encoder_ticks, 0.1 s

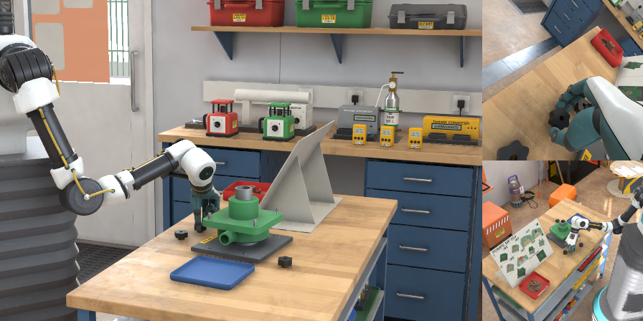R joints 13 9 98 38 -88 -49, 461 -205 21, 0 0 -100, 57 82 0, 30, tips 15 23 124, 23 68 125, 6 69 125, -10 40 66, -21 39 59. Torso joints 461. Base. Camera -395 -1956 615, 48 85 -20, 87 -49 1
2198,2154,3166,2481,1048,1491,30,15,23,124,23,68,125,6,69,125,-10,40,66,-21,39,59,461,0,0,2048

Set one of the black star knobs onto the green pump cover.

2199,2153,3165,2481,1048,1491,13,17,45,118,22,58,122,5,59,121,-10,40,63,-21,39,57,461,0,0,2048
